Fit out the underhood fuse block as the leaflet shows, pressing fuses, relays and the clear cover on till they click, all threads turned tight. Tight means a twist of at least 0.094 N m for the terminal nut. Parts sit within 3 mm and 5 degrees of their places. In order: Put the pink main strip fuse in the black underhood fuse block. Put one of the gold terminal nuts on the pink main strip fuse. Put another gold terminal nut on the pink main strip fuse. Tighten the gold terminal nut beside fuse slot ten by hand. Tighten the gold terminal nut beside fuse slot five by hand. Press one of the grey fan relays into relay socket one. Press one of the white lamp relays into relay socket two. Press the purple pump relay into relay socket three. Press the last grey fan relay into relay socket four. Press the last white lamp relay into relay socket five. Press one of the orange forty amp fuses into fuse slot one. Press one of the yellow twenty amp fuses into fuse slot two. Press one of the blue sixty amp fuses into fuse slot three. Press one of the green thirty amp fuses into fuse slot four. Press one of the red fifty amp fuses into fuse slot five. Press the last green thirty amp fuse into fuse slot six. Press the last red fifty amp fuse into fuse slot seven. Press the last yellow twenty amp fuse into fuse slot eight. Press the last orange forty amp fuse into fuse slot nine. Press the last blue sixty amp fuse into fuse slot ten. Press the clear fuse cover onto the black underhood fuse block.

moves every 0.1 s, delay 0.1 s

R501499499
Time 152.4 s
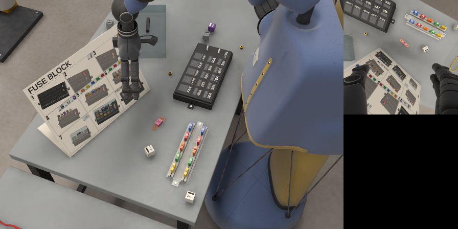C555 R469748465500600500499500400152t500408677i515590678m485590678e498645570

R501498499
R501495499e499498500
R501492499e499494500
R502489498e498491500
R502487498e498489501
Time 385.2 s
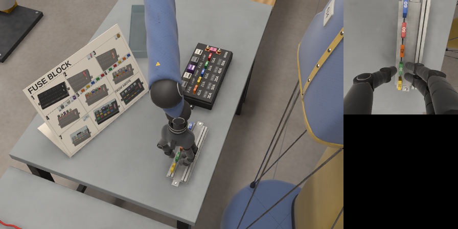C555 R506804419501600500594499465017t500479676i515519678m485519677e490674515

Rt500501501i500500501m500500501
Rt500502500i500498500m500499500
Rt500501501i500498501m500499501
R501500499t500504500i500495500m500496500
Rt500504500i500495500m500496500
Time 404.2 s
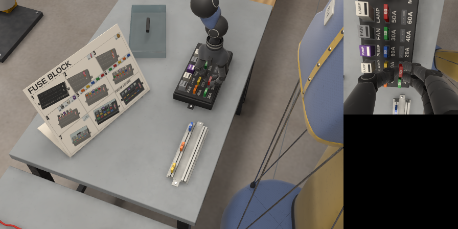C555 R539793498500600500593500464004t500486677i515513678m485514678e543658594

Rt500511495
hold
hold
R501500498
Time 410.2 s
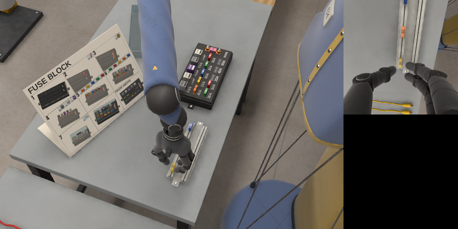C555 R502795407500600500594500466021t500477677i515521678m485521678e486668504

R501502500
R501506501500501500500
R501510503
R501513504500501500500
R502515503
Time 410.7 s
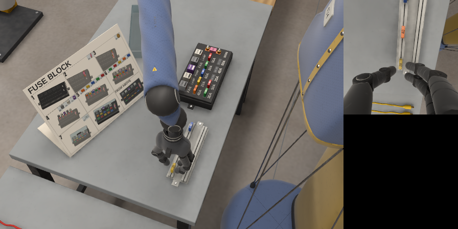C555 R502797408500600500594500465021t500477677i515521678m485521678e487670505

R502514501t500503500i500497500m500497500
R501510499t500503499i500498499m500498499
R501506498t500503500i500498500m500498500
R501503499t500503499i500498499m500498499
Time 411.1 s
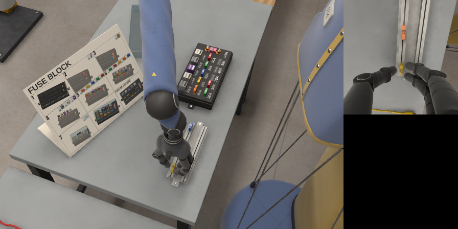C555 R502804409500600500593500464018t500479676i515519678m485519678e488674506

Rt500500501i500500501m500500501
Rt500503499i500498500m500498500
Rt500502501i500499501
Rt500504500i500496500m500495500
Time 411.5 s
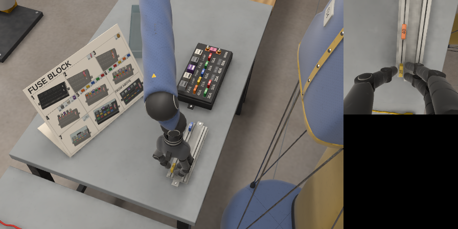C555 R502805409500600500593500464015t500481676i515519678m485519678e488675506

Rt500504500i500496500
Rt500505500i500495500m500496500
Rt500504500i500495500m500495500
Rt500501500i500499500m500499500
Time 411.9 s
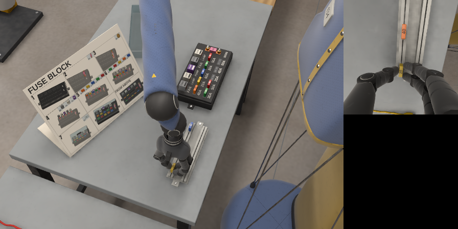C555 R502805409500600500593500464007t500485676i515515678m485514678e488675506

Rt500504497i500497498m500496498
Rt500509496i500494497m500493497
Rt500511495i500492496m500492496
hold
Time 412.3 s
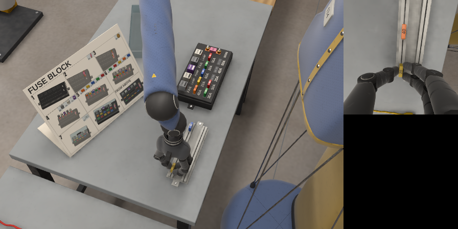C555 R502805409500600500593500464005t500486676i515514678m485513678e488675506

Ri500492497m500491497
Rt500510496m500492497
hold
hold
R501496499t500508497i500494498m500493498
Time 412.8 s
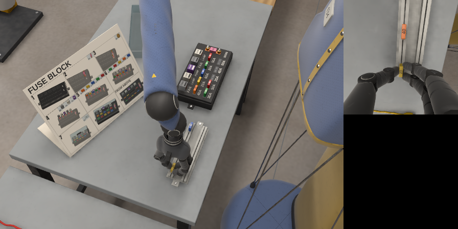C555 R502805409500600500593500464004t500487676i515513677m485513678e488675506

R501492499t500507497i500495498m500494498
R501488499t500506497m500495498
R501485499t500505498i500496499
R501479499m500496498e497485503
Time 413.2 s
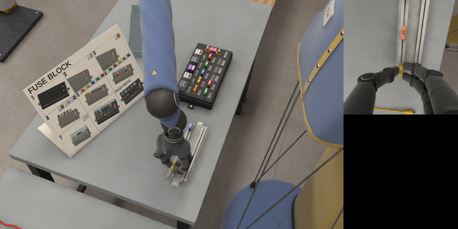C555 R502801409500600500593500464004t500486676i515513678m485513678e488673506

R501473499i500497499e496480503
R501469501m500496499e497479506
R503467504t500504499e495466505
R506467512m500496499e496457507
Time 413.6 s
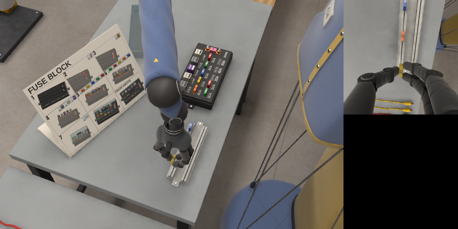C555 R502789410500600499593500464005t500486676i515514678m485514678e486665507

R510470520e500464519
R514476532e506477533
R518482542e511486544
R520488550e516491551
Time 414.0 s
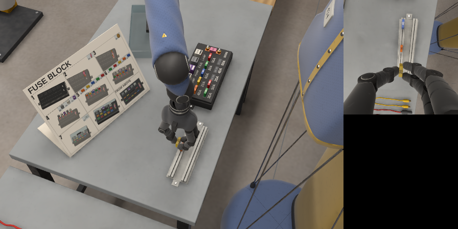C555 R507777422499600499593500464005t500486676i515514678m485513678e486650515

R524495555e520495557
R525498558e525496559
R525499557e530501562
R522499551e534509561
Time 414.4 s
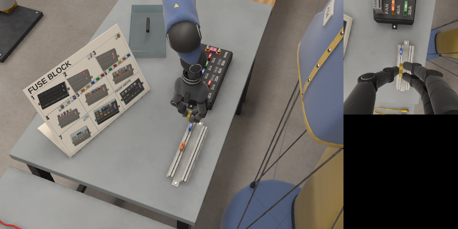C555 R517775447499600499593500464005t500486676i515514678m485513678e495647539

R520500546501501499500e534508554
R520500545e535501551
R521499548e541496554
R522499551e549497556
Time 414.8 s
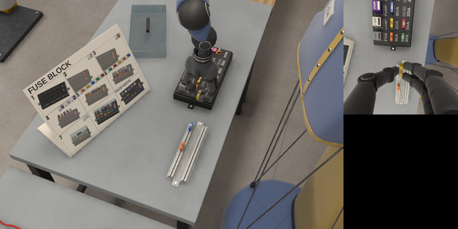C555 R526775469500600499593499463005t500486676i515514678m485513678e510649564

R522500551e554498555
R521501549e558499552
R520505546e560502548
R519510543e560504542
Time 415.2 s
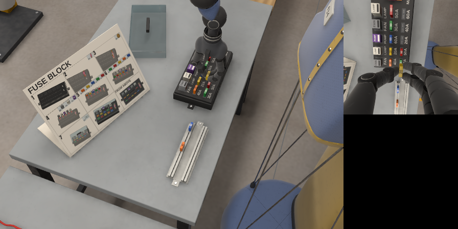C555 R536776492500600499593499463005t500486676i515514678m485513678e532648588

R516517536e553508534
R512522527e542511524
R508524517e528513514
R505523508e520517509
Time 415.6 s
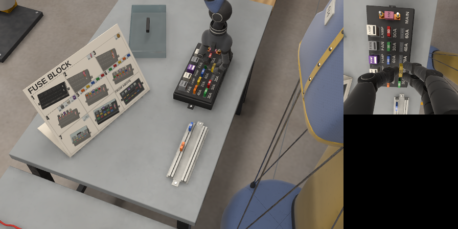C555 R542785507501600499593499463005t500486676i515514678m485513678e553651602

R503518502e514517505
R501513500e509511503
R501507499e506504503
hold
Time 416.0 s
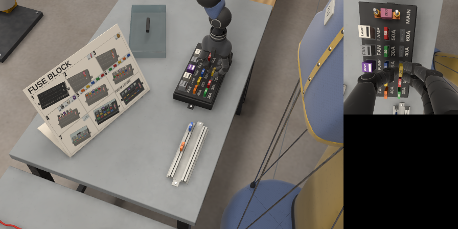C555 R543793509501600500593499463005t500486676i515514678m485513678e557657603

R501499498
hold
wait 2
Rt500507497i500495498m500494498
Rt500511495i500492497m500492497
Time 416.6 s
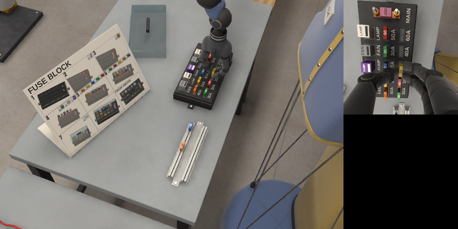C555 R543793508501600500593499463005t500486676i515514678m485513678e557658603

hold
Ri500492497m500491496
hold
hold
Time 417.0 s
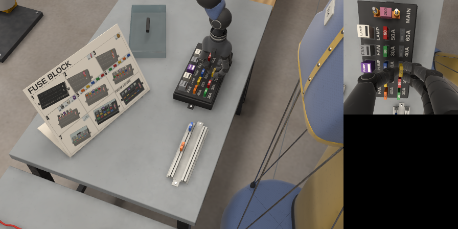C555 R543793508501600500593499463004t500487676i515513678m485513678e557658603

R501500499500498500500
R501502498500496501500
R501503498
R501504499
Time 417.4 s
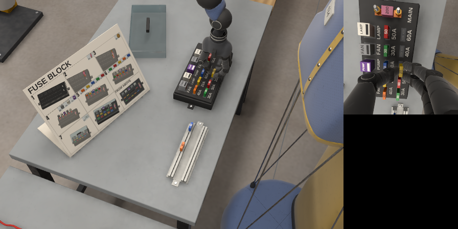C555 R543794508500600500594500467004t500487676i515513678m485513678e557658603

R500504499
R500504499
R501502499
hold
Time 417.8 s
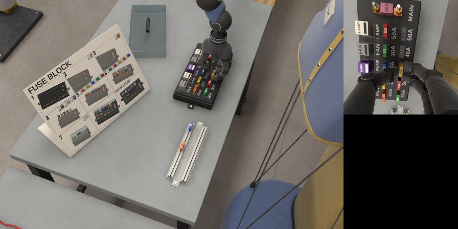C555 R543796508500600500594500467004t500487676i515514678m485513677e557659603

hold
R500506499t500516493i500487495m500488495
R500511499t500519491i500485494m500485494
R500510499i500484494
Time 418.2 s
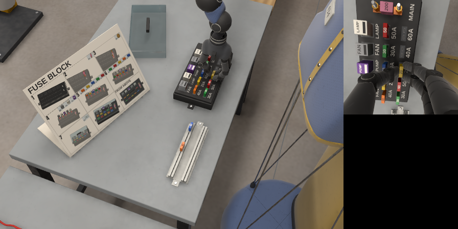C555 R542797508500600500594500467003t500487675i515513677m485512677e557660603

R501510499
R501507499m500485494
hold
hold
R501501499
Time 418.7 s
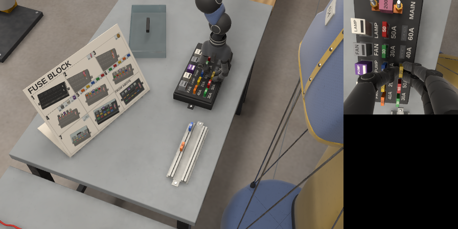C555 R542798508500600500594500467002t500488675i515513677m485512677e557661603

R501497499
R501497499
R501497499
hold
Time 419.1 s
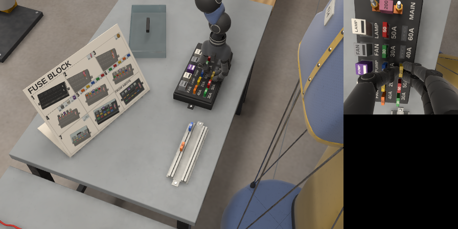C555 R542798508500600500594500467003t500487676i515513678m485512677e557661603

hold
R501498499t500510496i500492497m500492497
R501499499t500501500i500500501m500501500
Rt500499500i500502500m500502500
Rt500498500i500503500m500503500
hold
R501498499
R501495498t500499499
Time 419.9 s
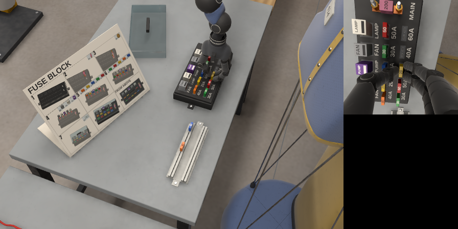C555 R542798509500600500594500467009t500484676i515516678m485515678e558661603

R501492498
R501488499
R501486498t500496500i500504500m500504500e501489501
R499485494t500494501i500505500m500505500e495489498
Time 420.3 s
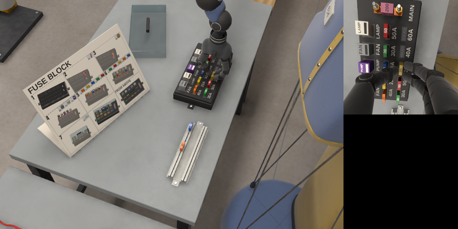C555 R542795508500600499594500467010t500484675i515516678m485516678e558660604

R495485489e490493494
R492489480e480499488
R489493471m500502501
R485498460t500499500
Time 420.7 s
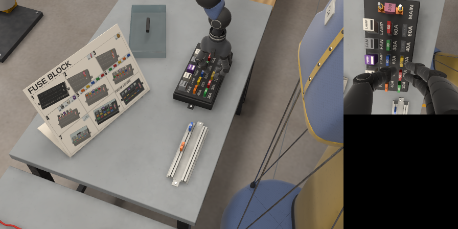C555 R540789504499600499594500467020t500478676i515521678m485520678e551656600

R482502452m500501500
R480503447e445509454
R480503446e448508450
R479503444e453509449
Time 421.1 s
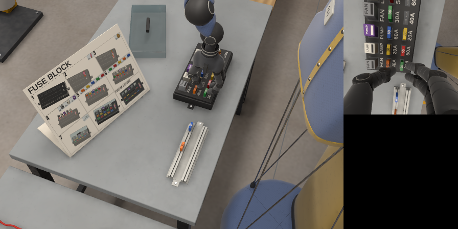C555 R532790484500600500594500467021t500477676i515521678m485521678e527661582

R479503442500501500500e457511446
R478503441e461510445
R478504441e466509446
R479504443e471507449
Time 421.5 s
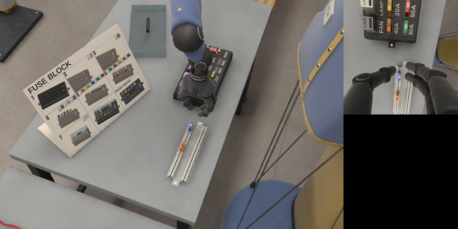C555 R522792459500600500594500466021t500477676i515521678m485522678e506665555

R481503448
R483501457
R487501466
R492501476
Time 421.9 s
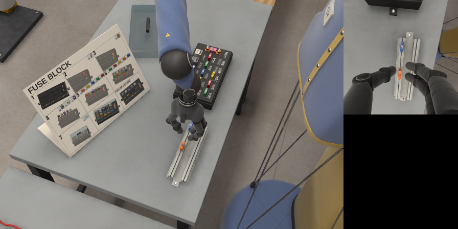C555 R513794436501600501594500466022t500477676i515521678m485522678e495668533

R496500484
R498499492
R500499497
hold
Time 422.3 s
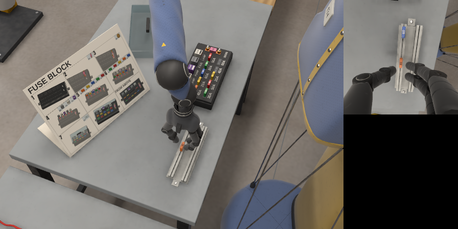C555 R510795429500600500594500466022t500477676i515521678m485522678e492669526

hold
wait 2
R501502500
R502506501
R503510502
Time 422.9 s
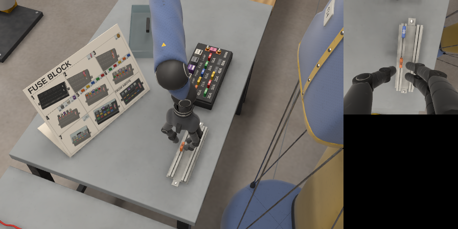C555 R510795429500600500594500466022t500477676i515521678m485522678e493670526

R503513503
R502514502
R501513501t500503500i500497500m500497500
R501510500t500502499i500498499m500498499e502505503
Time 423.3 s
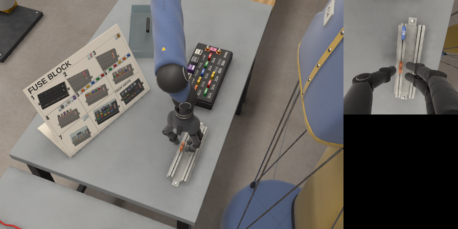C555 R511801431500600500594500466022t500477676i515521678m485522678e494674527

R501507499t500502500i500498500m500498500
Rt500502499i500497499m500498499
Rt500506498i500495498m500496499
Rt500500501i500499500m500500501
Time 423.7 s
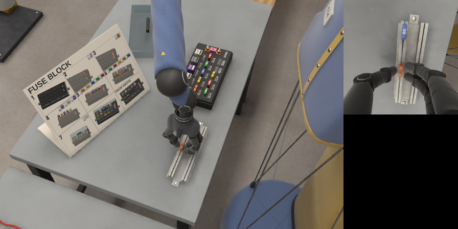C555 R511805431500600500594500466017t500480676i515519678m485519677e494676527

Rt500502500i500498500m500498500
Rt500501501i500498501m500498501
R501499499t500503501i500497501m500496501
Rt500503501i500497501m500496501
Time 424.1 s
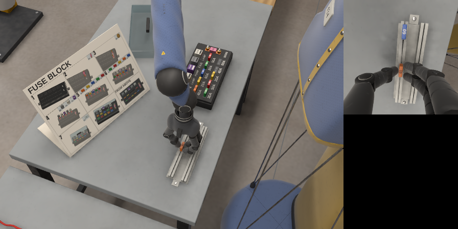C555 R511805431500600500594500466010t500483676i515515677m485517678e494676527

Rt500504500i500496500m500495500
Rt500505500i500495500m500494500
Rt500502499i500498499m500498499
Rt500506497i500496498m500495497
Rt500510495i500492496m500492496
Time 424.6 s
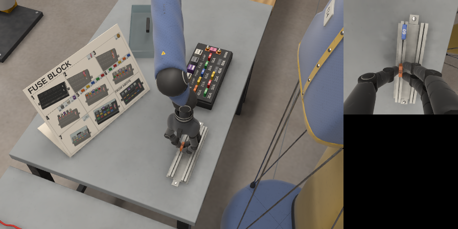C555 R511805431500600500594500466006t500485677i515513679m485513679e494676527

Rt500512495i500491496m500491496
hold
hold
hold
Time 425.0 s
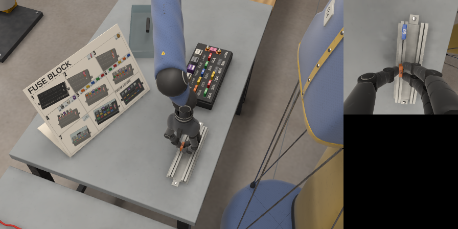C555 R511805431500600500594500466004t500486676i515513678m485513678e494676527

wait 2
R501496499t500508496i500493497m500492497
R501492499t500507497i500494498m500494498
R501488499t500506498i500495498
R501485499t500506498m500495498
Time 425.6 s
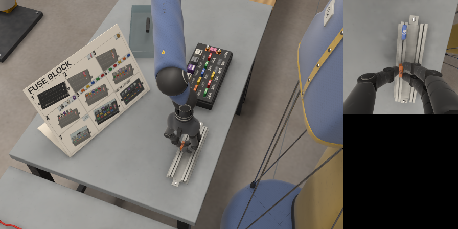C555 R511803431500600500594500466004t500486676i515513678m485513678e494675527

R501479499t500505498i500496498
R501474500i500496499
R501471504m500496499
R502472509t500505498i500496499e501478515
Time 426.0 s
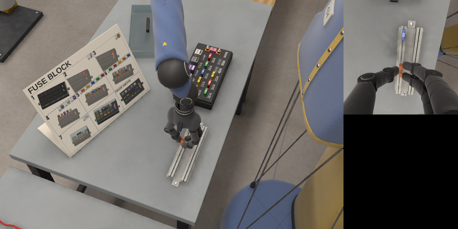C555 R511794431500600500594500466005t500486676i515513678m485513678e493669528

R503474519e505477523
R505477529500501499500e512480534
R507482539
R509488547
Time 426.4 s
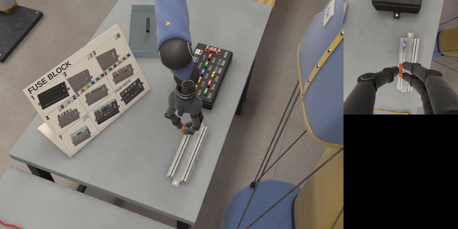C555 R512783440500600500594500465005t500486676i515513678m485513678e496659538

R511494553t500504498
R514498556501501500500e537491558
R518499557
R520499555
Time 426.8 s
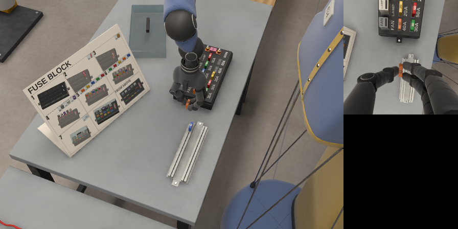C555 R516780463500600499593500464005t500485676i515513678m485513678e509655562

R524499554
R527499552e556494553
R530499550e559494549
R531500548501501500500e564496548
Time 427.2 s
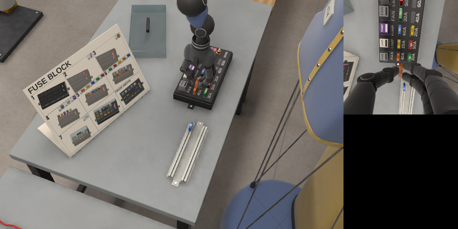C555 R527780488500600499593500464005t500485676i515513678m485513678e532653587

R531502545e566498543
R530505542e565498537
R525511536
R520516528
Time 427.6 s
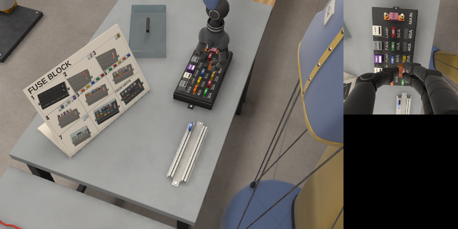C555 R540782509500600500593500463005t500485676i515513678m485513678e559652605

R514518519
R509517511500501500500
R505514505
R502511501
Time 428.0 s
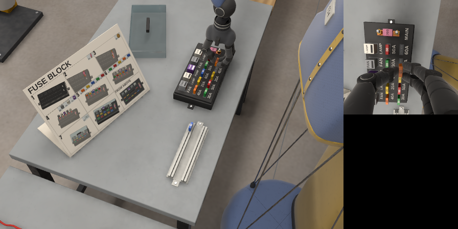C555 R547790519500600500593500463005t500485676i515513678m485513678e574655611

R502506498
hold
R501498499
hold
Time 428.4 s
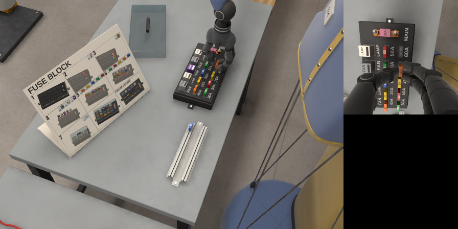C555 R547793519500600500593500463005t500485676i515513678m485513678e574657611

hold
hold
Rt500507498i500494498m500494498
Rt500511496i500492496m500491496
Ri500491496
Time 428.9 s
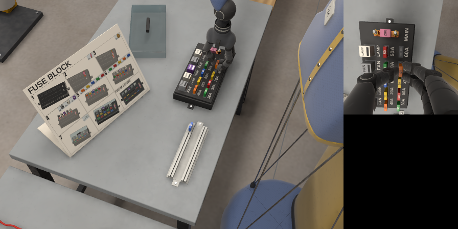C555 R547793519500600500593500463005t500485676i515513678m485513678e574657611

Rm500491496
hold
hold
R501501498500499500500
R501503497
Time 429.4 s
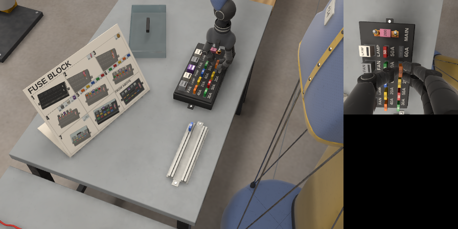C555 R547793519500600500593500463004t500486676i515512678m485513678e574657611

R500503497501499500500
R500504498
R501504499e502500501
R502504499e504500502
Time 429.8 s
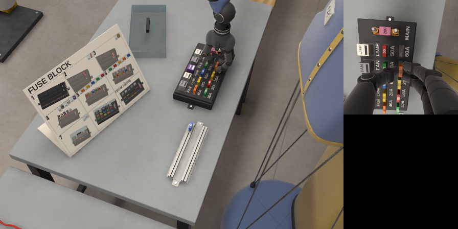C555 R547795519500600500593500464004t500486676i515512678m485512678e572658610

Re504500502
R501501499
hold
hold
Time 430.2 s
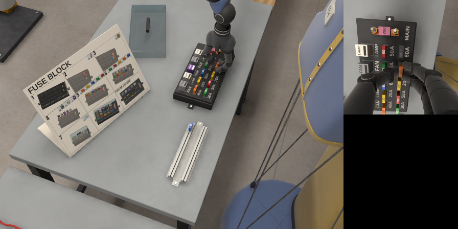C555 R547796519500600500593500464004t500486676i515512678m485512678e572658610

R500506499t500516493i500487495m500487495
R500511499t500519491i500485494m500485494
R500511499t500519491
R500510499t500519491i500484493m500484493
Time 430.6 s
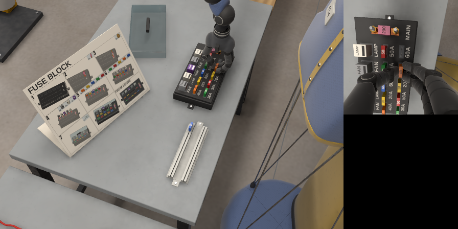C555 R547798519500600500593500464003t500487676i515512677m485512677e571659610

R501508499t500519491
hold
hold
R501502499
R501497499
